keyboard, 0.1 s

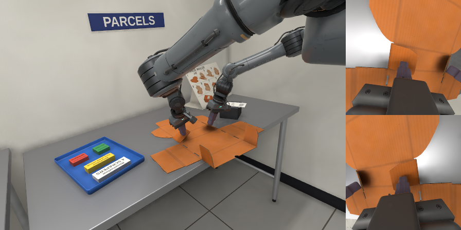R 164 446 989, -34 94 8, 83 26 50, 0. L 10 447 893, 9 94 34, 83 -26 50, 0. Base. Camera 490, -3 36 93, 100 9 0

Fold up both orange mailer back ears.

R> a2 f4 s1 i1 l1 L> d2 f4 w1 k1 j1
